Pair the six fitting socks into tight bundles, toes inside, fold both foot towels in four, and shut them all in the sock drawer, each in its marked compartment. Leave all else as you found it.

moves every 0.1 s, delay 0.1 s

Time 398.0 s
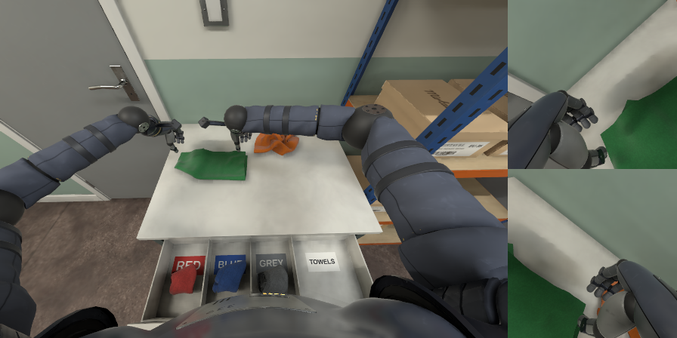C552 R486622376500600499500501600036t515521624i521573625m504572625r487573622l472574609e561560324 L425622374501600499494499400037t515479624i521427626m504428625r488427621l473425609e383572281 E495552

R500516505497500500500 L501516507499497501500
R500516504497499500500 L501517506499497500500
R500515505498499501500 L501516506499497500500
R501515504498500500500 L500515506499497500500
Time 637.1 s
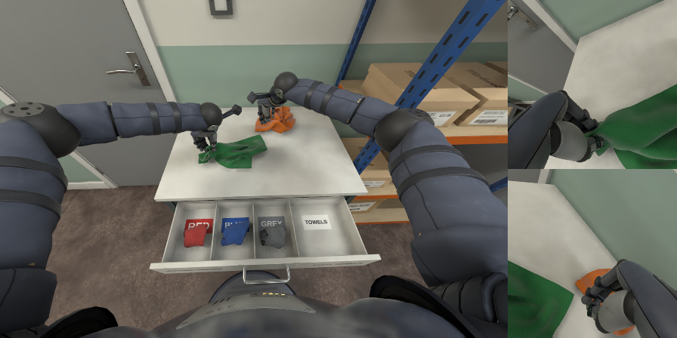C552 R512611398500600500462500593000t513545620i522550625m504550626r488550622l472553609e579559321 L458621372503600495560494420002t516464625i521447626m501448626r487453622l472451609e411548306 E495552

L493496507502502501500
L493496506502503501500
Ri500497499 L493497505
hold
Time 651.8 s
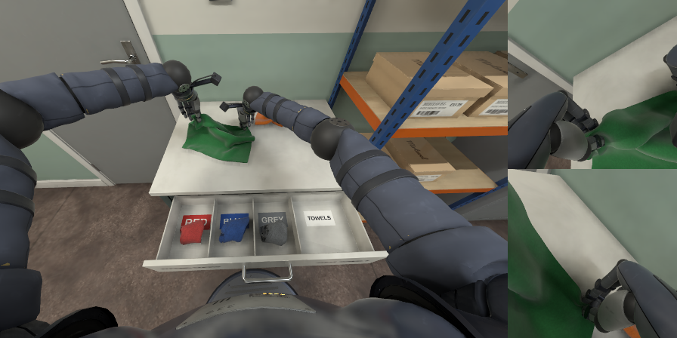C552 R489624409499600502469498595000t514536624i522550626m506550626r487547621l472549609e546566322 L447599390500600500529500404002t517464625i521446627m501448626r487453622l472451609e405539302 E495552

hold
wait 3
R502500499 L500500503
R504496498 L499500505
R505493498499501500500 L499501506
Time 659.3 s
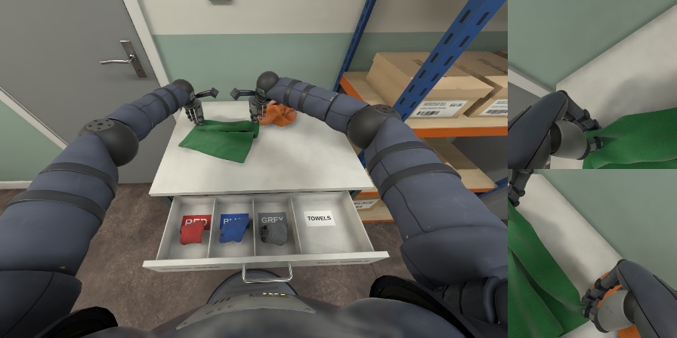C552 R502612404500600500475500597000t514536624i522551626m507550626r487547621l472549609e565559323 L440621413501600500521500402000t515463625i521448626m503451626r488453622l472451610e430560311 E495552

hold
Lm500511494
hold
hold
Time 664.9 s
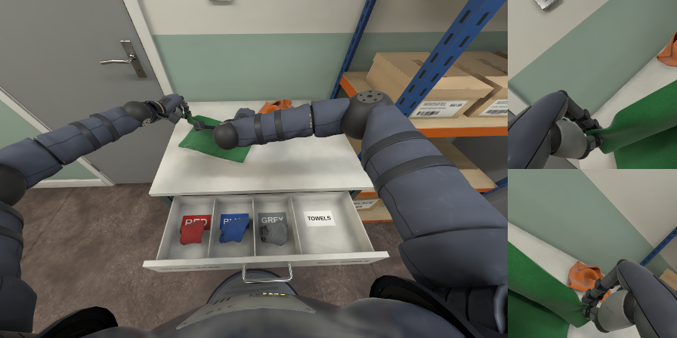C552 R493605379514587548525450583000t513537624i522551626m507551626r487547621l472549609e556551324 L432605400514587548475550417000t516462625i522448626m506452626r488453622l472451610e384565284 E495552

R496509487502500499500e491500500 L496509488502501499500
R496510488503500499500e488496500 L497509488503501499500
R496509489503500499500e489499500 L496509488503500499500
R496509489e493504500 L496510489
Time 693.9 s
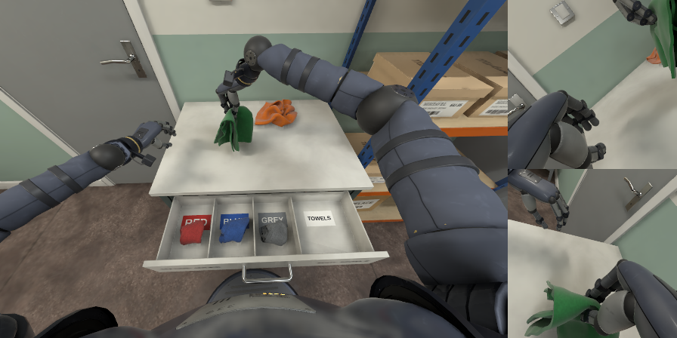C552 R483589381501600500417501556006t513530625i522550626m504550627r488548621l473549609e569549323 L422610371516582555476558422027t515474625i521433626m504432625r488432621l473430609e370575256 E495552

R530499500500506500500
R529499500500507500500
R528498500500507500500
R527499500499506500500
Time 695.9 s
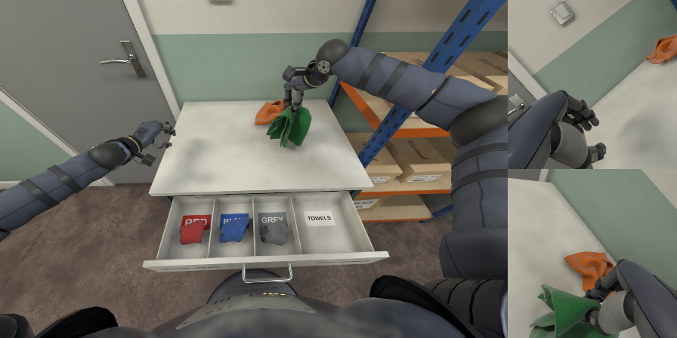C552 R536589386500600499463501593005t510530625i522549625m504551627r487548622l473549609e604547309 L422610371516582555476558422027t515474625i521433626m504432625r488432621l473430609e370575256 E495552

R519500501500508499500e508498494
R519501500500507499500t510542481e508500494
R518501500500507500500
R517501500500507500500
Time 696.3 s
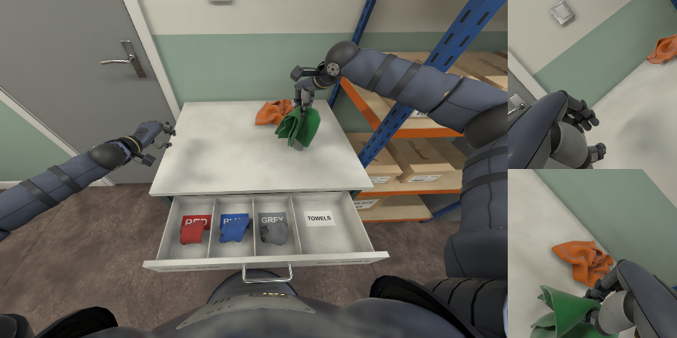C552 R544589386501600499474501597005t509530625i522549625m504551627r487549622l473549609e608546306 L422610371516582555476558422027t515474625i521433626m504432625r488432621l473430609e370575256 E495552

R517501500500507500500
R517502500500507500500
R517503499500507500500
R516503499500506500500
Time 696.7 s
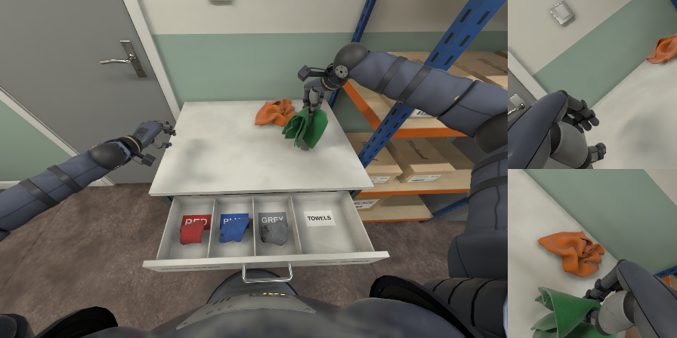C552 R551590386500600500484500599005t508531625i522549625m504552627r487549622l473549609e611546304 L422610371516582555476558422027t515474625i521433626m504432625r488432621l473430609e370575256 E495552

R515503499500506500500
R514503499500506500500
R514503499500506499500
R513502499500506500500
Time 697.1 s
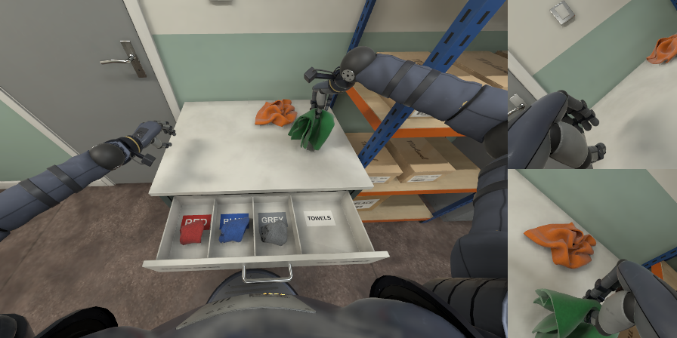C552 R558591386501600500493500600004t508531624i522549625m504552628r487549622l473549609e614547301 L422610371516582555476558422027t515474625i521433626m504432625r488432621l473430609e370575256 E495552

R508501499
hold
hold
hold
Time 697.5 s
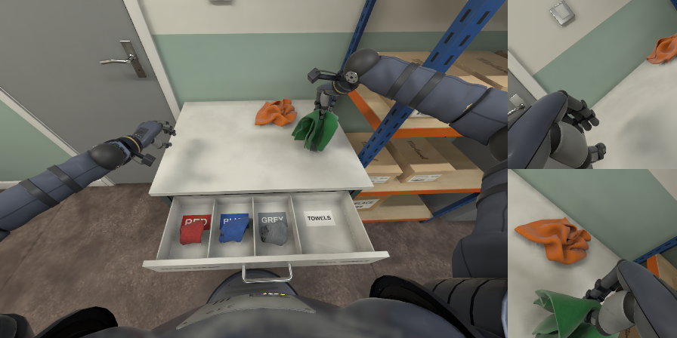C552 R560592385500600500496500600004t508531624i522549625m504552628r487549622l473549609e615547301 L422610371516582555476558422027t515474625i521433626m504432625r488432621l473430609e370575256 E495552

hold
hold
hold
hold
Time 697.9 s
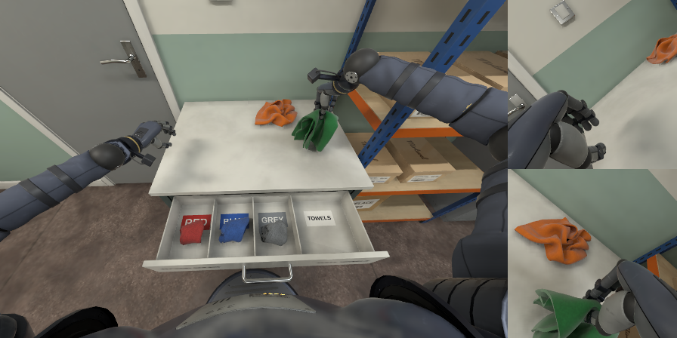C552 R560592385500600500496500600004t508531624i522549625m504552628r487549622l473549609e615547301 L422610371516582555476558422027t515474625i521433626m504432625r488432621l473430609e370575256 E495552

hold
hold
hold
hold
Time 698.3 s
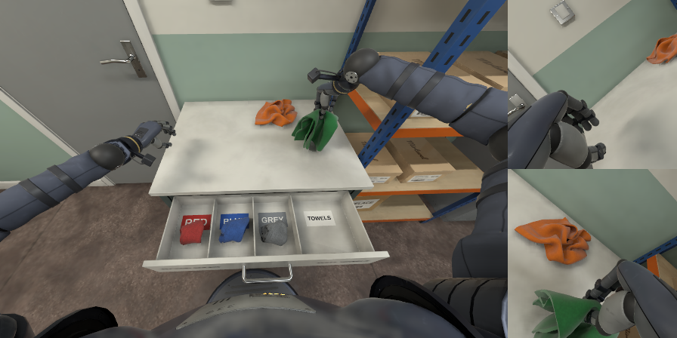C552 R560592385500600500496500600004t508531624i522549625m504552628r487549622l473549609e615547301 L422610371516582555476558422027t515474625i521433626m504432625r488432621l473430609e370575256 E495552

hold
hold
hold
hold
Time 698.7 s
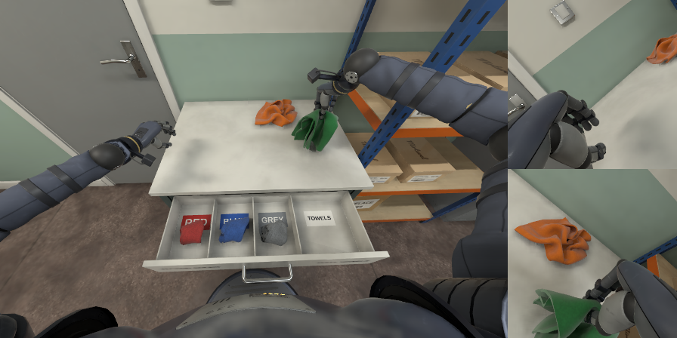C552 R560592385500600500496500600004t508531624i522549625m504552628r487549622l473549609e615547301 L422610371516582555476558422027t515474625i521433626m504432625r488432621l473430609e370575256 E495552

hold
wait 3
R501500499
R502499495500497500500
R503498490500494500500
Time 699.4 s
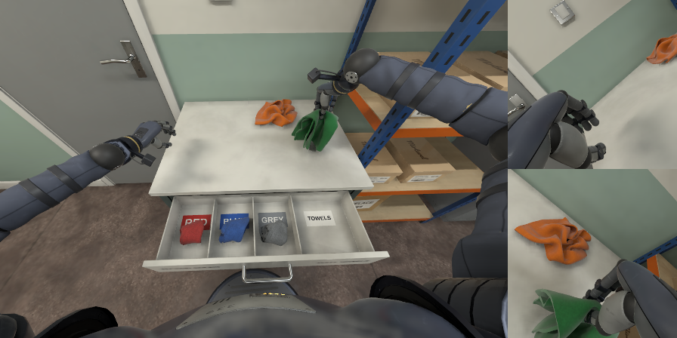C552 R560592385500600500495500600004t508531624i522549625m504552628r487549622l473549609e616548300 L422610371516582555476558422027t515474625i521433626m504432625r488432621l473430609e370575256 E495552

R504498487500493500500
R505498487500492500500
R505498487500492500500
R506498486499492500500e510498488
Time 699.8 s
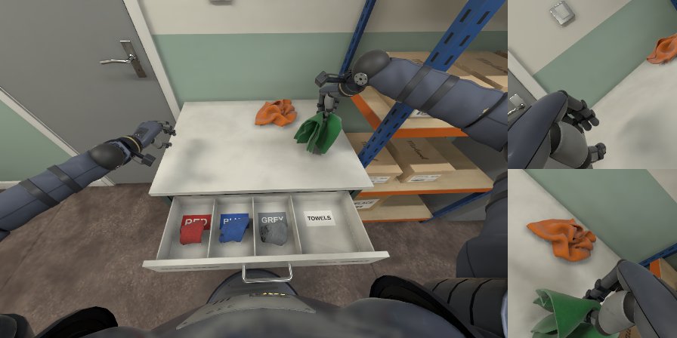C552 R562591380500600500484500599005t508531625i522549625m504552628r487549622l473549609e620548295 L422610371516582555476558422027t515474625i521433626m504432625r488432621l473430609e370575256 E495552

R506498485499492500500e511496486
R506498485500491500500e510499487
R507498485500491500500
R507498485500491500500
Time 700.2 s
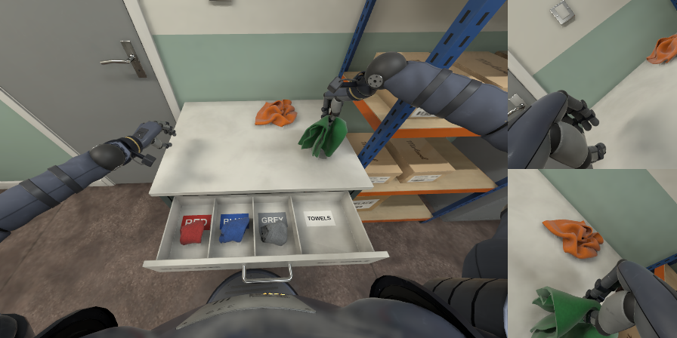C552 R565591373501600500471500596005t509531625i522549625m504552628r487549622l473549609e625548289 L422610371516582555476558422027t515474625i521433626m504432625r488432621l473430609e370575256 E495552

R508499484500490500500
R508498483499490501500
R508498483499490501500
R509499483500489500500
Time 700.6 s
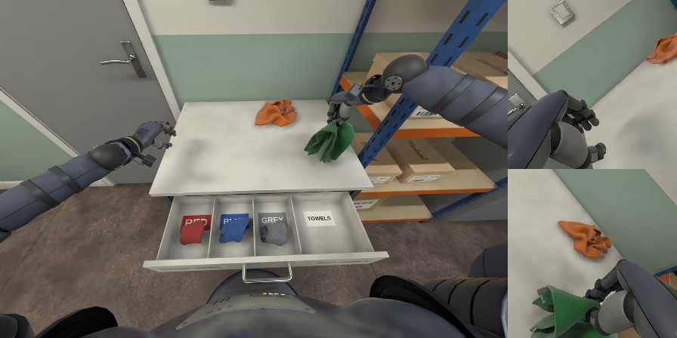C552 R568590366500600500458500591005t510531625i522549625m504552628r487549622l473549609e629549282 L422610371516582555476558422027t515474625i521433626m504432625r488432621l473430609e370575256 E495552

R510499482500489500500
R510499482500489500500
R510499482500489500500
R510499482499489500500
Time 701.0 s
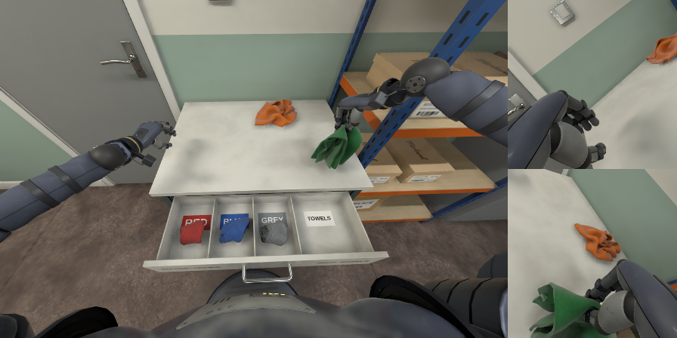C552 R572590359501600500443500582005t511531625i522550626m504552628r487548622l473549609e633550274 L422610371516582555476558422027t515474625i521433626m504432625r488432621l473430609e370575256 E495552

R510499481499489500500
R511500481500489500500
R512500481500489500500
R513500481499489500500
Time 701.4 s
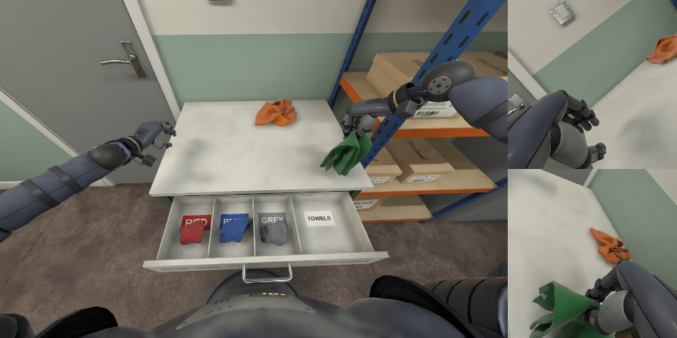C552 R577590350501600500430500572005t512531625i522550626m504552628r487548622l473549609e636551266 L422610371516582555476558422027t515474625i521433626m504432625r488432621l473430609e370575256 E495552

R514500480499488500500
R514500480499488500500
R514500480500489501500
R515501480500489501500
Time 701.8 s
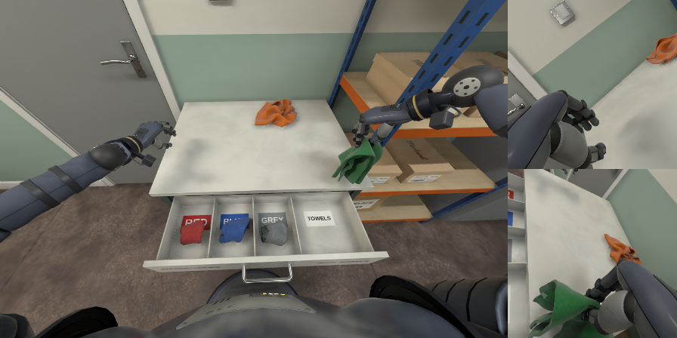C552 R583590342501600500419501558005t513531625i522551626m504551627r487548621l473549609e638552258 L422610371516582555476558422027t515474625i521433626m504432625r488432621l473430609e370575256 E495552

R516501481499488500500
R516501481499488500500
R516501481500489500500
R516501480500489500500
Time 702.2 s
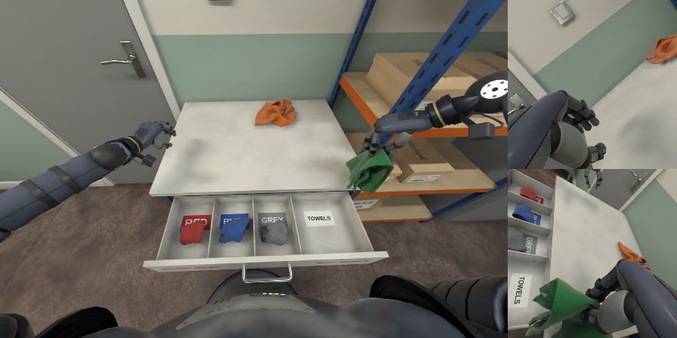C552 R590590333500600500410500543005t514531625i522551626m504551627r488548621l473549609e639552251 L422610371516582555476558422027t515474625i521433626m504432625r488432621l473430609e370575256 E495552

R516502480499489500500
R515502482499489500500
R515502483500489500500
R514502482500489500500e501503490
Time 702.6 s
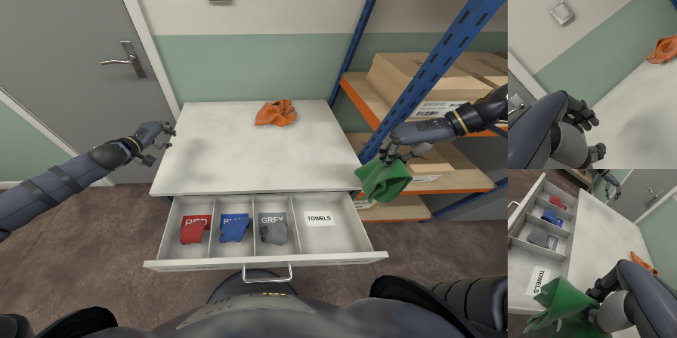C552 R597591325500600500404500527005t515531625i522551626m504551627r488548621l473549609e640552245 L422610371516582555476558422027t515474625i521433626m504432625r488432621l473430609e370575256 E495552

R514502482499489500500e501504491
R514503482499490499500e501502491
R514505482500491499500e501501488
R514508481500492500500e501501486
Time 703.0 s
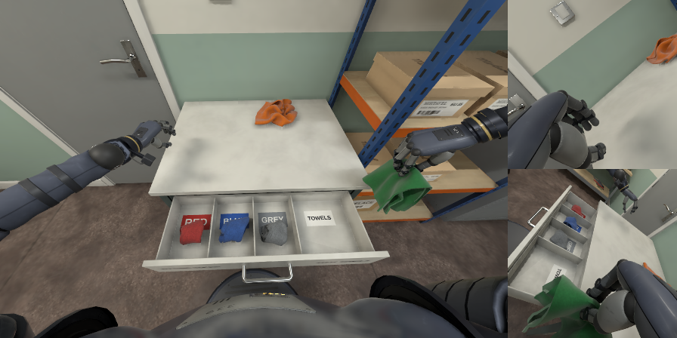C552 R603592317500600500401500512005t516531625i522552626m504550627r488547621l473549609e640552240 L422609371516582555476558422027t515474625i521433626m504432625r488432621l473430609e370574256 E495552

R514511481500493500500e500501486
R513514483499493500500e500500488
R509515487499493500500e501500493
R506515492500494500500e501500497
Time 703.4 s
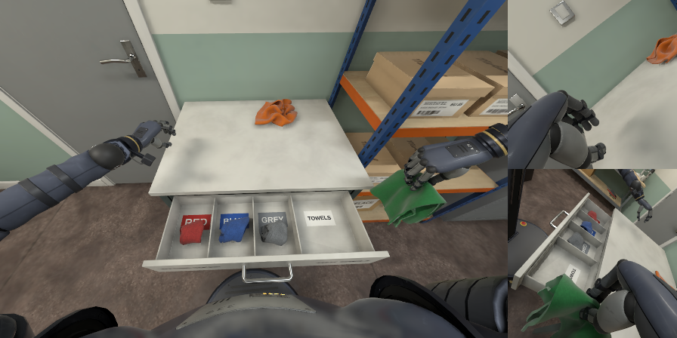C552 R609597309500600500400500501004t516532625i522552626m504550627r488547621l473549609e640552235 L422609371516582555476558422027t515474625i521433626m504432625r488432621l473430609e370574256 E495552

R503516496500496499500e501500499
R500517498500498497500e501500500
R498517499500499497500e501500501
R497518500500500498500e501499501
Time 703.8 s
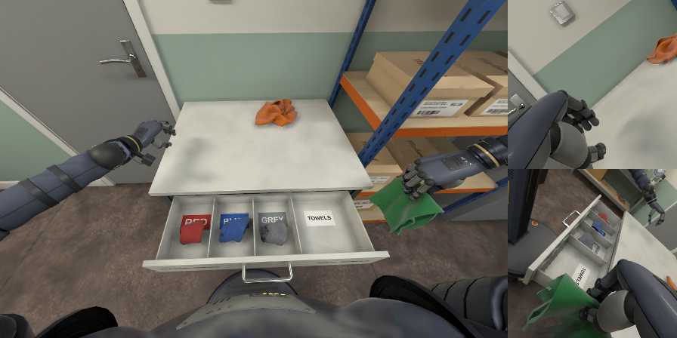C552 R610604308503600500400503496004t517532625i522552626m504550627r488547621l473549609e640552235 L422609371516582555476558422027t515474625i521433626m504432625r488432621l473430609e370574256 E495552

R497519500500500498500e501499502
R497518500500500498500e501500502
R498511500e501500501
Re501500500
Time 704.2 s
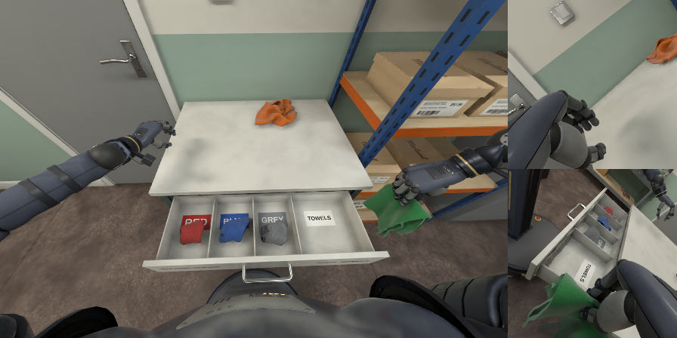C552 R609612308505600500400505496004t517531625i522552626m504550627r488547621l473549609e640552236 L422610371516582555476558422027t515474625i521433626m504432625r488432621l473430609e370574256 E495552

hold
hold
hold
hold
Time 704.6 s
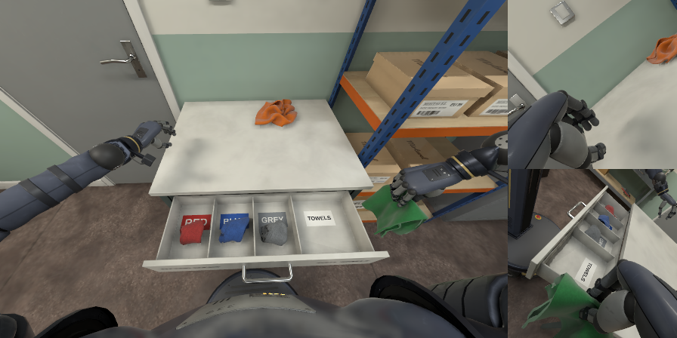C552 R609612308505600500400505496004t517531625i522552626m504550627r488547621l473549609e640552236 L422610371516582555476558422027t515474625i521433626m504432625r488432621l473430609e370575256 E495552

hold
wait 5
R497502499500500499500
R493505499500500498500
R491507498501500497500
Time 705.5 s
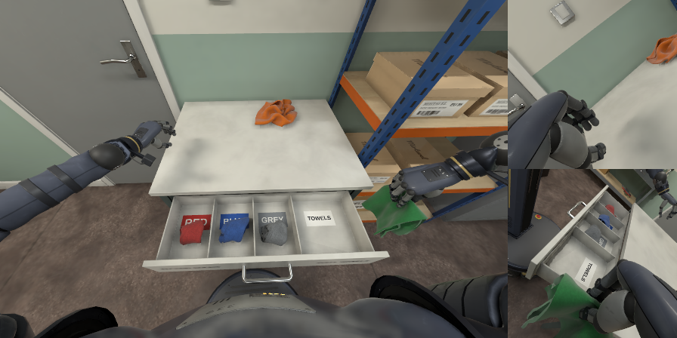C552 R608614307507600500400507496004t517531625i522552626m504550627r488547621l473549609e640552236 L422610371516582555476558422027t515474625i521433626m504432625r488432621l473430609e370575256 E495552

R491507498501500497500
R491506498500500497500
R490506498500500497500
R489505498500500497500
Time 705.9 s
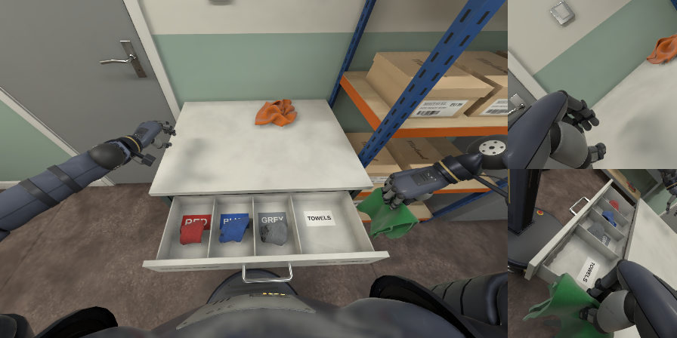C552 R604617307511599501401511496004t517531625i522552626m504550627r488547621l473549609e640552236 L422610371516582555476558422027t515474625i521433626m504432625r488432621l473430609e370575256 E495552

R488504498500500497500
R487503499501500498500
R487503499501500498500
R486503499500500497500
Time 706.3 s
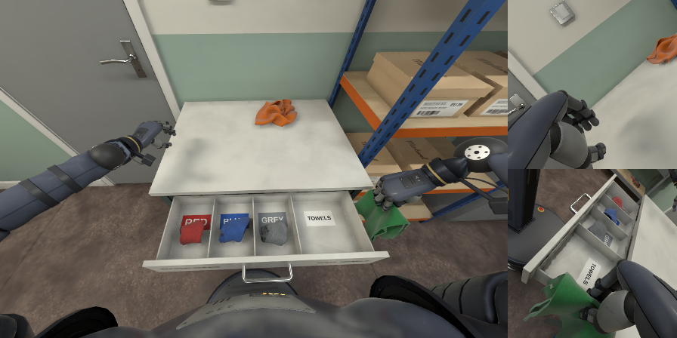C552 R598618306515599501401515496004t517531625i522552626m504550627r488547621l473549609e640552237 L422610371516582555476558422027t515474625i521433626m504432625r488432621l473430609e370575256 E495552

R485503500500500497500
R485503500500500497500
R485503500500500497500
R485503500500500497500
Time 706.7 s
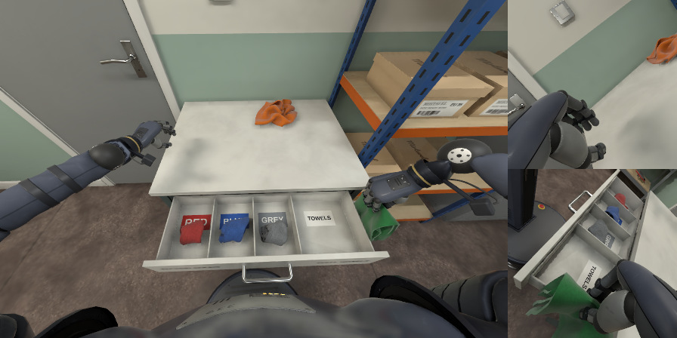C552 R592620306520598501402520496004t517531625i522551626m504550627r488547621l473549609e640552241 L422610371516582555476558422027t515474625i521433626m504432625r488432621l473430609e370575256 E495552

R485503500500500497500
R485504499500500498500
R486505499500500498500
R487505499501500498500
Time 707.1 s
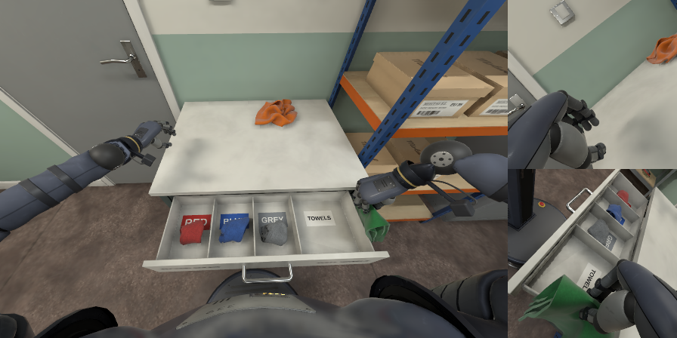C552 R586622306523597501403523496004t517531625i522551626m504549627r488547621l473549609e640552246 L422610371516582555476558422027t515474625i521433626m504432625r488432621l473430609e370575256 E495552

R487505499501500498500
R487506499
R488506500500500498500
R489506500
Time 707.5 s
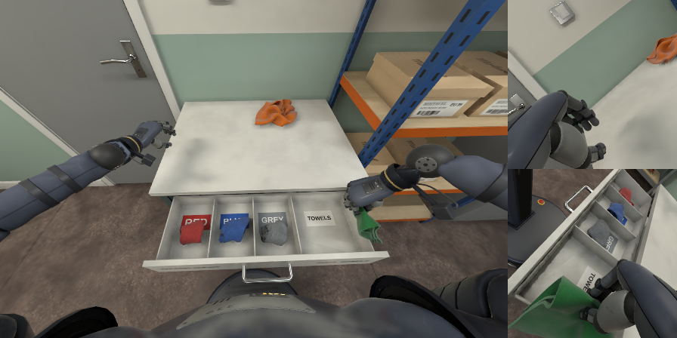C552 R580624305526597501404526497004t516531625i522551626m504549627r488547621l473549609e640553250 L422610371516582555476558422027t515474625i521433626m504432625r488432621l473430609e370575256 E495552

R489506499500500499500
R490506499500500498500
R491506500
R491506500500500499500
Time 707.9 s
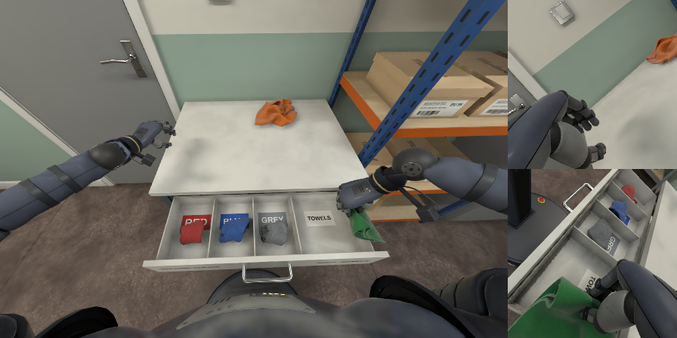C552 R576627305528596501404528497004t516531625i522551626m504549627r488547621l473549609e639554255 L422610371516582555476558422027t515474625i521433626m504432625r488432621l473430609e370575256 E495552

R492505500500500499500
hold
R499500500
hold
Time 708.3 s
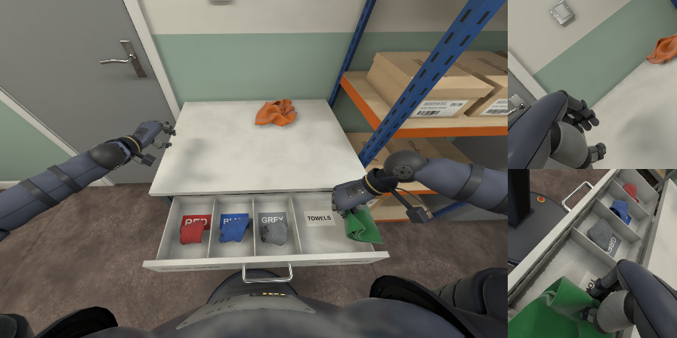C552 R574628305529596501404529497004t516531625i522551626m504549627r488547621l473549609e639555257 L422610371516582555476558422027t515474625i521433626m504432625r488432621l473430609e370575256 E495552

R500500500
hold
R499501500
R498502499500500499500
R497503499
R496504499
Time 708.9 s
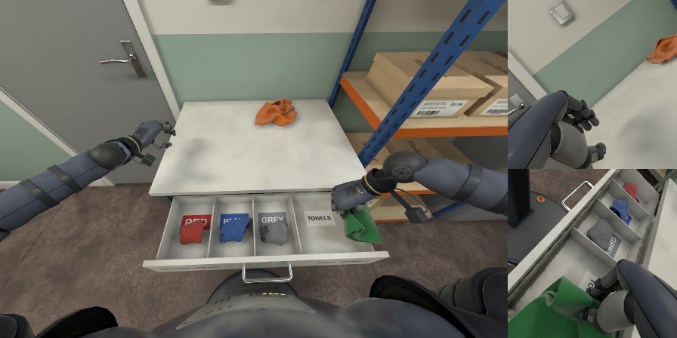C552 R573629305530596501405530497004t516531625i522551626m504549627r488547621l473549609e638555258 L422610371516582555476558422027t515474625i521433626m504432625r488432621l473430609e370575256 E495552

R496504500
R496504500500499499500
R496504499
R496504499
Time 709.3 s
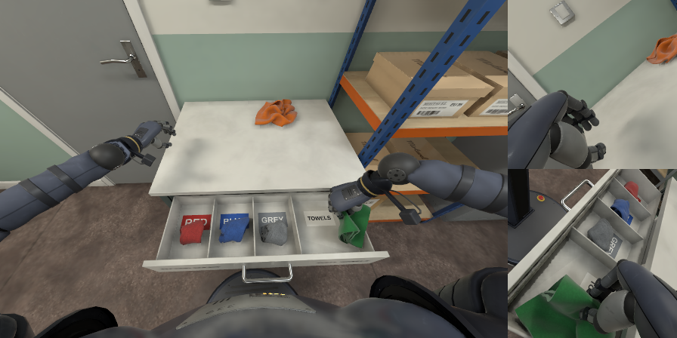C552 R572631305530595501405530496004t516531625i522551626m504549627r488547621l473549609e638556260 L422610371516582555476558422027t515474625i521433626m504432625r488432621l473430609e370575256 E495552

R496504500
R496504500500500499500
R496504499e498499508
R496504499
